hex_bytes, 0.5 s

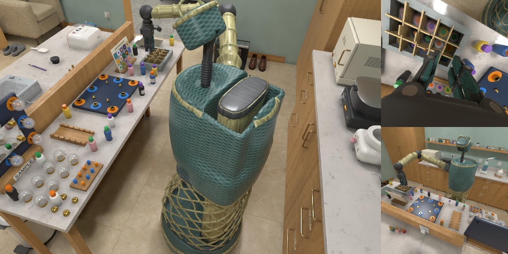R -253 871 1637, 0 100 0, -17 -1 -99, 30. Base. Camera 1015, 2 70 71, 100 -2 0

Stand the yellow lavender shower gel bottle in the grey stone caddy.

89A9468028017FE3C3BB6800800800
